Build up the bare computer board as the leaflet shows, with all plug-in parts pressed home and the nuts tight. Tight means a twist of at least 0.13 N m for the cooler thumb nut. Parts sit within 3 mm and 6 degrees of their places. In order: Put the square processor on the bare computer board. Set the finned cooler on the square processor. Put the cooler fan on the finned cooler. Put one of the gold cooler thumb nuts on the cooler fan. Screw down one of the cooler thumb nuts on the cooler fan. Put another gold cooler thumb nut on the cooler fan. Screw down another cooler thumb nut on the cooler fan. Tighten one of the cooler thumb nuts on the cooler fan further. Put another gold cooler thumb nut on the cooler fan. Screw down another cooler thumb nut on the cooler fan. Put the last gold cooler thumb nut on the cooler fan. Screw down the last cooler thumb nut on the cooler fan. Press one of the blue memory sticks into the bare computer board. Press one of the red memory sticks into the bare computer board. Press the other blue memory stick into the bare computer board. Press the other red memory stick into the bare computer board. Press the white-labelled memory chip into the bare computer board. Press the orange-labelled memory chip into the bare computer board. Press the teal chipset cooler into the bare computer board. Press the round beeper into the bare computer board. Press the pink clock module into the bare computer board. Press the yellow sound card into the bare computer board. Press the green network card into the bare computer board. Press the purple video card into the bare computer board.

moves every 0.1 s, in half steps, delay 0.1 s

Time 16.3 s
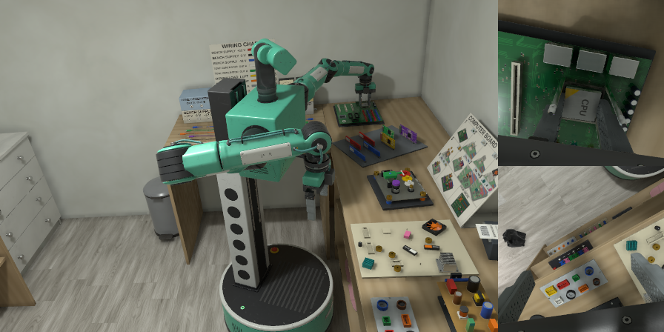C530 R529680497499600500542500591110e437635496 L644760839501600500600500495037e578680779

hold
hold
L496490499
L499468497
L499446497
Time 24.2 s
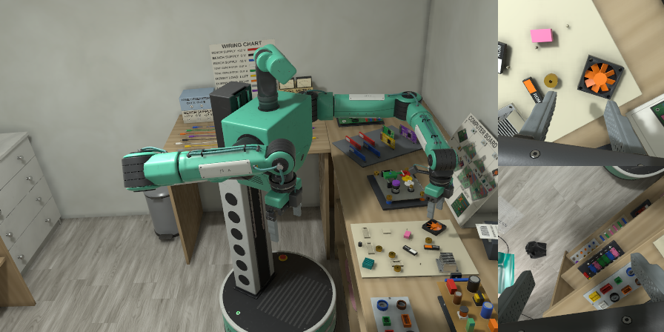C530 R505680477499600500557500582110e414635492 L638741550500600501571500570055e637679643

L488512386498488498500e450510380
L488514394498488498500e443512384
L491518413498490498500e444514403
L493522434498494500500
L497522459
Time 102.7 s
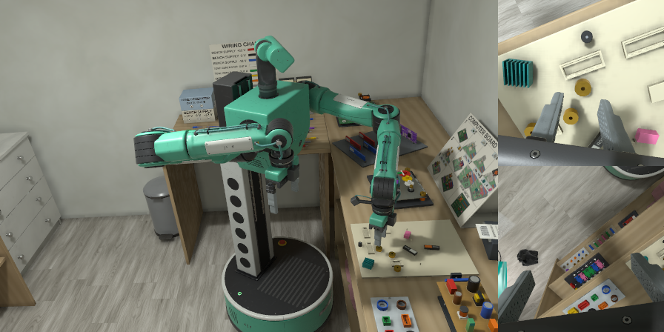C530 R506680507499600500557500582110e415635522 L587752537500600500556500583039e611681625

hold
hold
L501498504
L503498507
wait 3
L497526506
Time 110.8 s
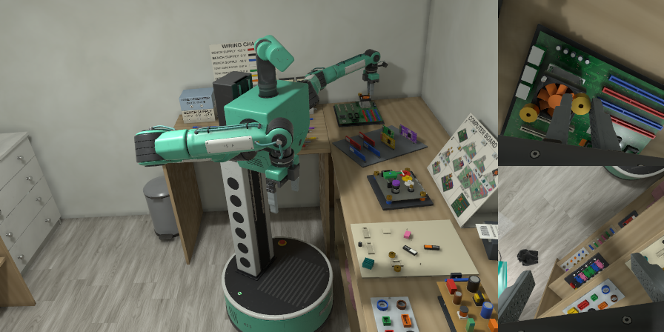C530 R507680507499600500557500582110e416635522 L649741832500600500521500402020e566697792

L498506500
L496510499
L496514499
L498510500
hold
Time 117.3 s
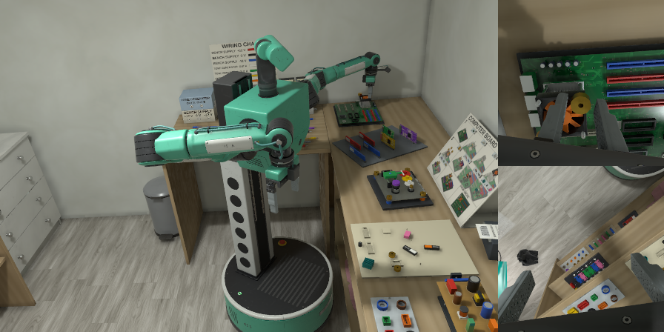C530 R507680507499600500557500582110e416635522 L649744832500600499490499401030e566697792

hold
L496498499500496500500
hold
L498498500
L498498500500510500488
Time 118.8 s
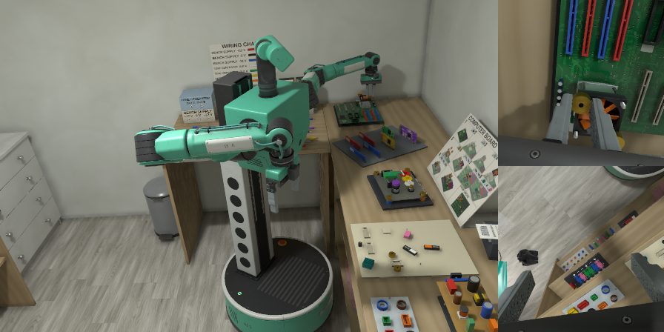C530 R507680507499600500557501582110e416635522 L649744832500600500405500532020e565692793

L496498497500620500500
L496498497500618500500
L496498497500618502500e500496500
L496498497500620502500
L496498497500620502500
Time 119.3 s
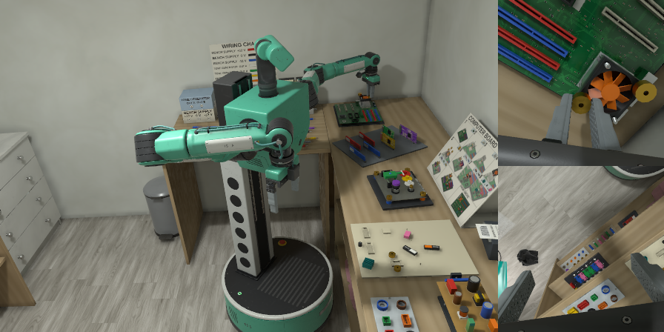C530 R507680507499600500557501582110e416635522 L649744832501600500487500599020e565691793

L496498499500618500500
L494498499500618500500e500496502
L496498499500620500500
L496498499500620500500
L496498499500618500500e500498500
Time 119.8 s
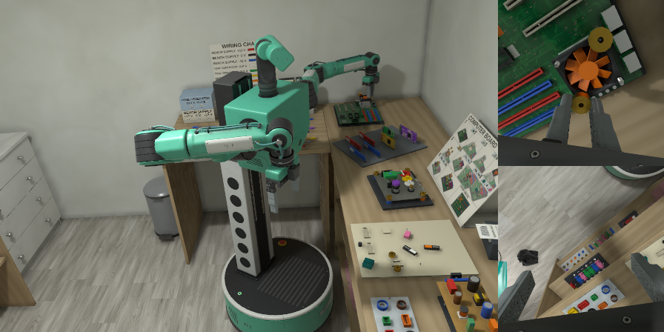C530 R507680507499600500557500582110e416635522 L649744832501600499583500555020e565688793

L496498499500618500500
L496498499500620500500
L496498499500620500500
L496498499500618500500e500498500
L496498499500618500500
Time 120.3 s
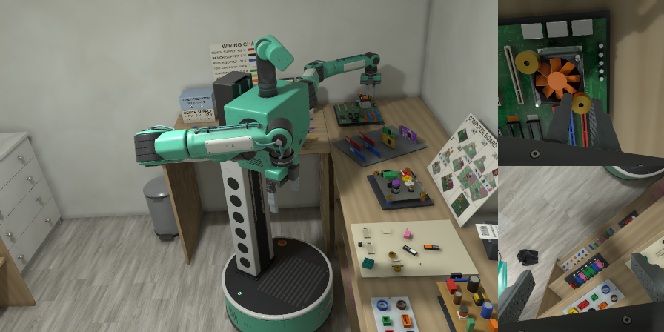C530 R507680507499600500557500582110e416634522 L649744832500600499587499450020e565687794

L498498500500612500500
L498498500500570500500
hold
L498498500500504500500
hold
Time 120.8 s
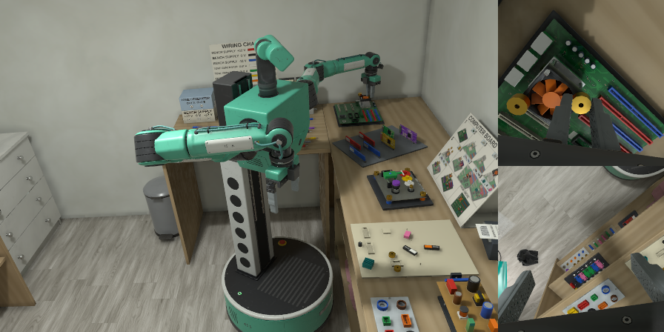C530 R507680507499600500557500582110e416634522 L649744832500600499549499413020e565686794

hold
L498498500500450500510e500506500
L498498500500400500500
L498496500500382500500
L498496500500382500500e498508498
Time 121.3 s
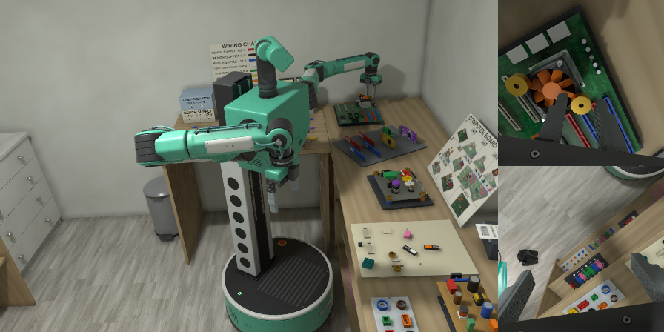C530 R507680507499600500557500582110e416635522 L649744832500600499589499454030e565687794

L496498499500382500500
L498498500500382500500
L498498500502380500500
L498496500500380500500e500506500
L496498499500382500500
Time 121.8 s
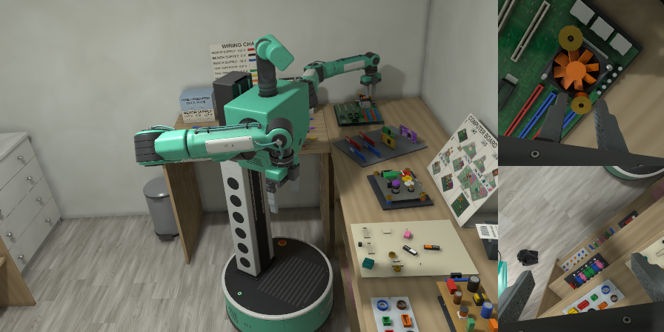C530 R507680507499600500557500582110e416634522 L649744832501600499581500559030e564689794

L498498500500382500500
L498496500500382500500e502508498
L498498500500380500500
L498498500500380500500
L498498500500382500500
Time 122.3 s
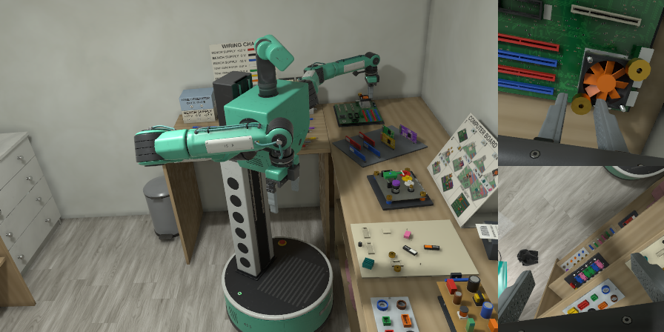C530 R507680507499600500557500582110e416634522 L649744832500600500483500599030e565690793

L498496500500382498500e500510500
L498496500500382498500
L498498500498380500500
L498498500498380500500e503512496
L498498500500382500500
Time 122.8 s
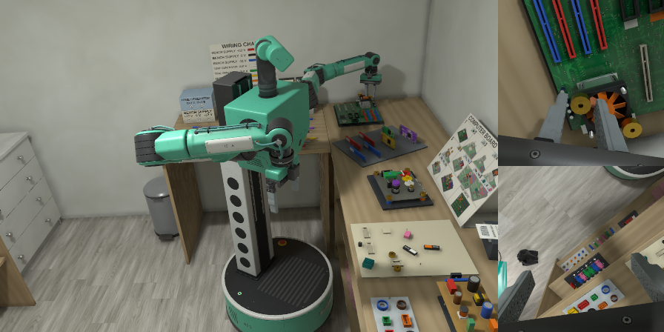C530 R507680507499600500557500582110e416635522 L649744832500600499408500539030e565692793

L496498499500382500500
L496496499500382500500
L498496500500380500500e503512496
L498498498500380500500
L498498498500382500500
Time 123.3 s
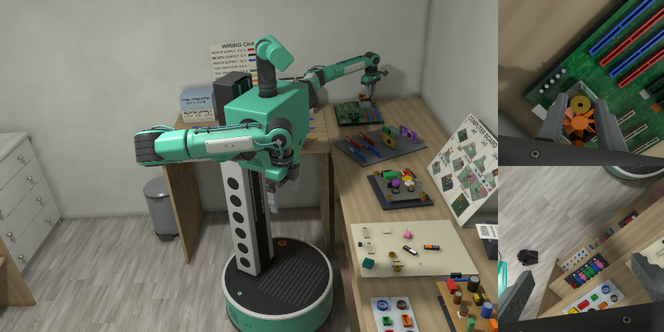C530 R507680507499600500557500582110e416635522 L649744832500600499424499435030e565694792

L498498500500382500500e501514496
L498496500500390498500
L498498500502430500500
L498496500500474500500
hold
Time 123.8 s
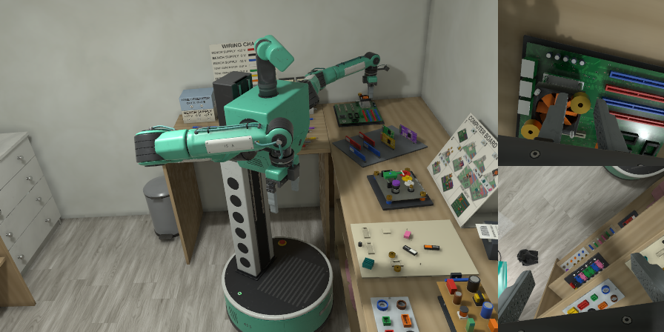C530 R507680507499600500557500582110e416635522 L649744832500600499501499400030e566697792

hold
L498498500500550500488
L498498500502600500500
L498498500500618500500
L498498500500618500500e500492502
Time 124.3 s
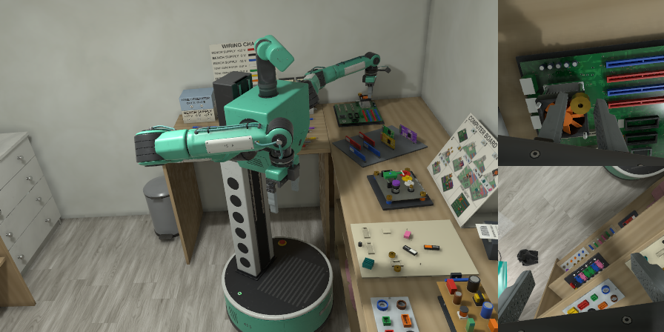C530 R507680507499600500557500582110e416635522 L649744832500600499446499416030e566695792

L498498500500618500500
L496498499500620500494
L496498499500620500500e496494501
L496498499500618500500
L496498499500618500500
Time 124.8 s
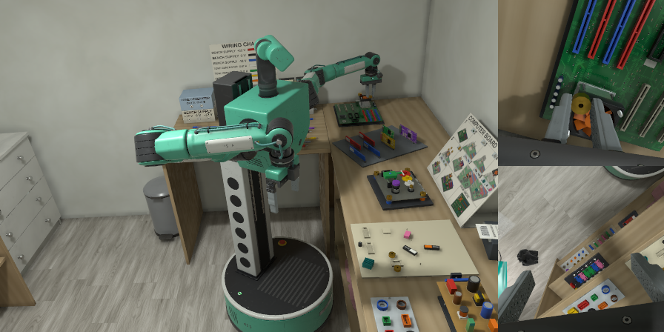C530 R507680507499600500557501582110e416634522 L649744832500600500401500511022e565693793

L496498499500620500500
L496498499500620500500e500496502
L496498499500618500500
L496498499500618500500
L496498499500618500500
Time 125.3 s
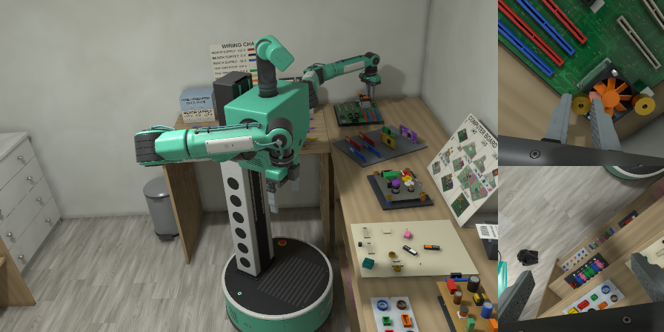C530 R507680507499600500557500582110e416635522 L649744832501600500466501594022e564691793

L496498499500620502500e502498498
L496498499500620502500
L496498499500618500500
L496498499500618500500
L496498499500620500500
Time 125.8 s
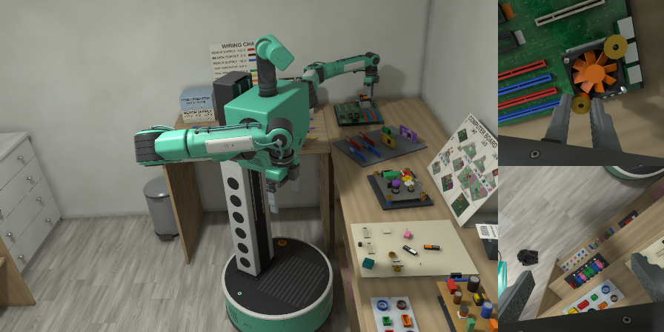C530 R507680507499600500557500582110e416634522 L649744832501600499569500572022e565689793

L496498499500620500500e500500500
L496498499500618500500
L496498499500618500500
L496498499500618500500
L496498499500618500500e498500500
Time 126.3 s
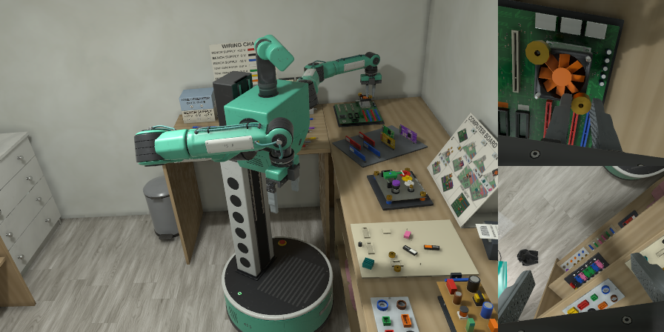C530 R507680507499600500557501582110e416634522 L649744832500600499596499470022e565687794

L496498499500620500500
L496498499500612500500
L496498499500570500500
hold
L496498499500504500500
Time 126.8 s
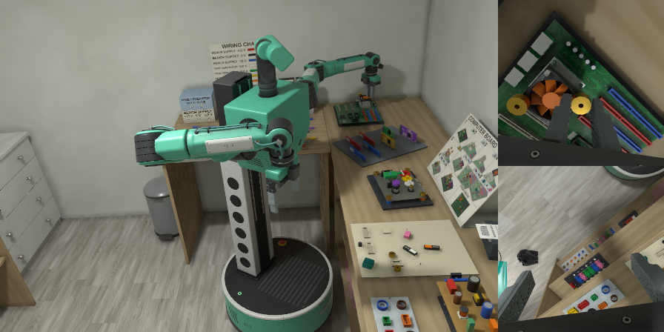C530 R507680507499600500557501582110e416635522 L649744832500600499549499413022e565687794

hold
hold
L496498499500448500510
L496498499500400500508e500506500
L498498500500382500500
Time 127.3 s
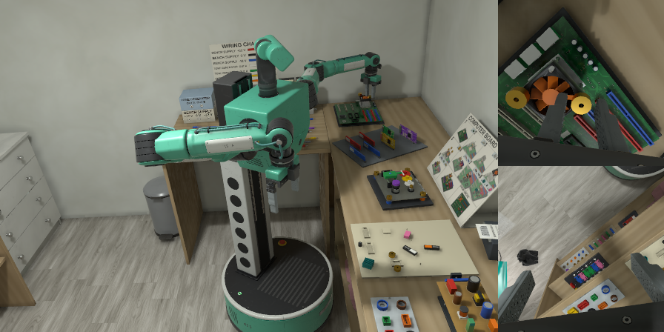C530 R507680507499600500557500582110e416635522 L649745832500600499569499427032e565687794

L498498500500380500500
L498496500500380500500e498510498
L498496500500382500500
L498498498500382500500
L498498500500380500500
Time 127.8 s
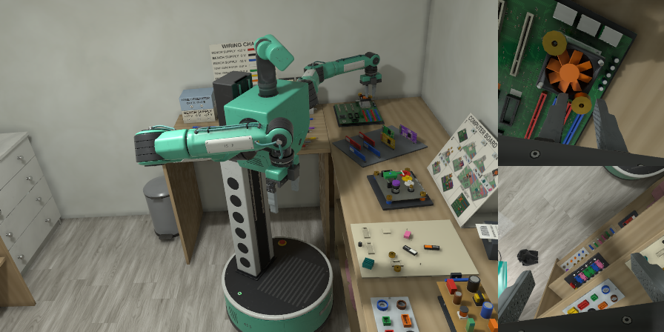C530 R507680507499600500557500582110e416634522 L649744832500600499596500529030e565689793

L498498500500380500500
L498498500500382500500e502506500
L498498500500382500500
L498496500500382500500e500510498
L496496499500382500500
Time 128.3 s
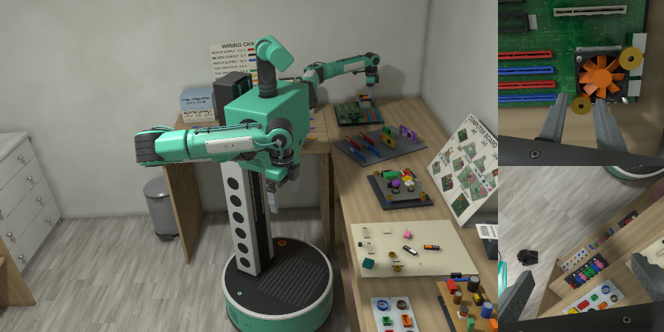C530 R507680507499600500557500582110e416635522 L649744832501600499505501600030e565690793

L496498499500380500500
L498498500500380500500e500508498
L498496498500382500500
L498498498500382500500
L498498500500380500500e501514496
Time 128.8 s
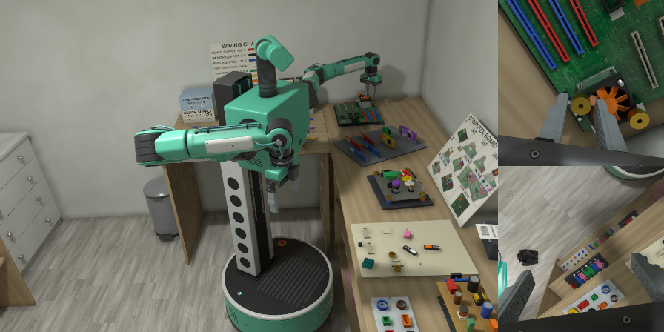C530 R507680507499600500557500582110e416635522 L649745832500600500413500549030e565692793

L498498502500380498500
L498498500500382498500
L498496500500382500500
L498496500500382500500
L498496500500382500500e503512496
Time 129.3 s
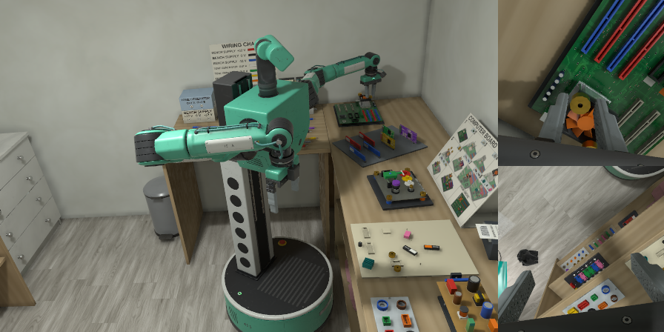C530 R507680507499600500557500582110e416635522 L649745832500600500412500453030e565694793

L498498500500380498500
L498498500500380498500
L498498500500390500500
L498496500500430500500
hold
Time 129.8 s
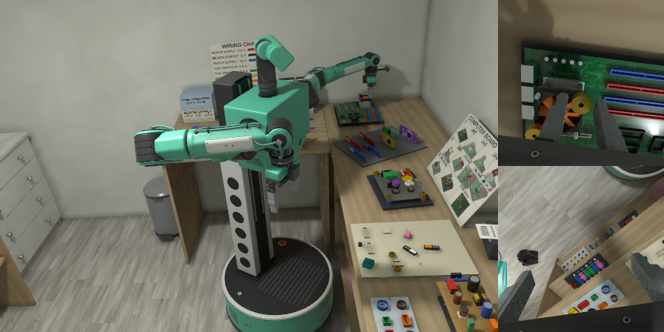C530 R507680507499600500557500582110e416634522 L649745832500600499499499400030e566696792

hold
hold
L498498500500550500489e502500500
L498498500500598500500
L498498500500618500500
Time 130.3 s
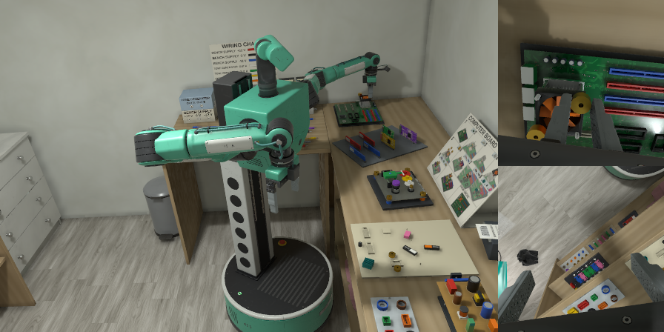C530 R507680507499600500557500582110e416635522 L649744832500600499466500406022e566696792

L496498499500618500494
L496498499500618500500e498496502
L496498499500620500500
L496498497500620500500
L496498497500618500500
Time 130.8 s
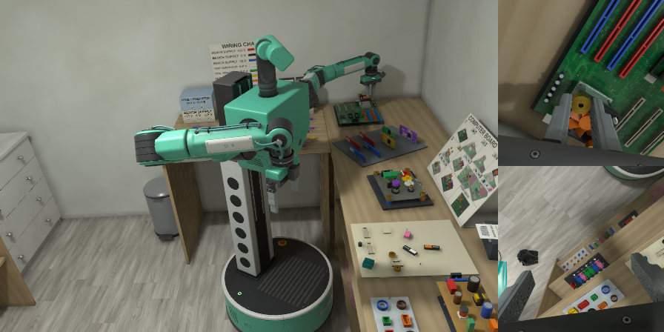C530 R507680507499600500557501582110e416635522 L649744832501600500401501489022e565693793

L496498499500618500500
L496498499500620500500e500494502
L496498499500620500500
L496498499500618500500
L496498499500618500500e498498500
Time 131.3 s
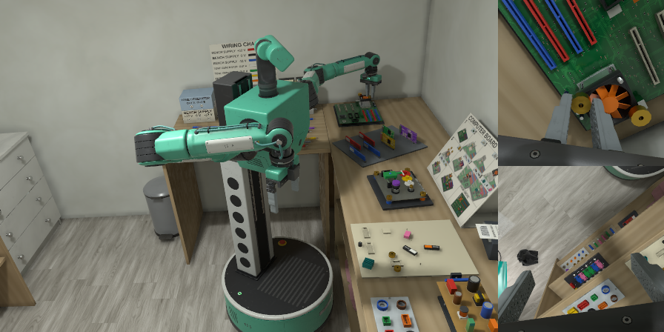C530 R507680507499600500557500582110e416635522 L649744832501600499446501584022e564691793

L496498499500620500500
L496498499500620500500
L496498499502618500500
L496498499502618500500
L496498499500620500500e500498500
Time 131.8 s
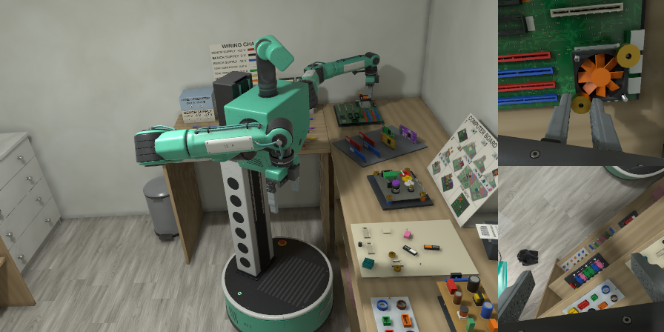C530 R507680507499600500557501582110e416635522 L649745832501600499541500591022e564689793

L496498499500620500500
L496498499500618500500
L496498499502618500500
L496498499502618500500e496502499
L496498499500620500500
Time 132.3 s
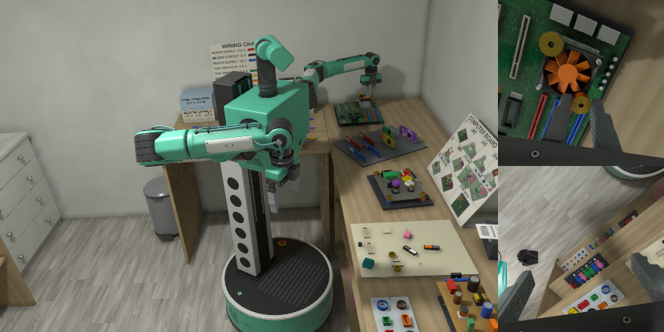C530 R507680507499600500557500582110e416635522 L649745832500600500600500503022e565688794

L496498499500620500500
L496498499500618500500
L496498499500610500500
L496498499500570500500
L496498499500526500500
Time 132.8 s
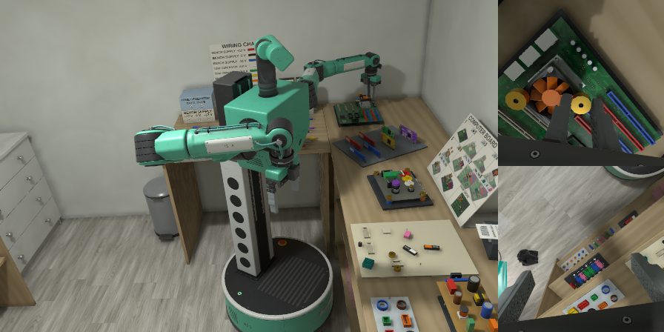C530 R507680507499600500557500582110e416634522 L649745832501600499551499414022e564686794

hold
hold
L496498499500450500510e502508500
L496498499500400500508
L498498500500382500500
